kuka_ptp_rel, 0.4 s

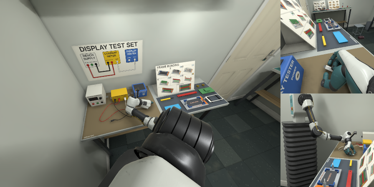R joints 3 24 74 -22 -98 167, 303 -570 5, 26 -58 -77, -93 -37 -3, 14, tips 17 26 106, 17 68 108, 7 43 74, -11 40 66, -22 39 60. Torso joints 455. Base. Head -55 46. Camera 35 -69 707, 40 -57 -72, -82 -57 0

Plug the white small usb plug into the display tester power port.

PTP_REL {A1 3.81, A2 0.99, A3 -3.58, A4 4.61, A5 -5.21, A6 -6.33}
GRIP(15.9)
SET_middle({middle_x -1.0, middle_y 0.0, middle_z -1.4})
SET_ring({ring_x 1.2, ring_y -0.2, ring_z -0.2})
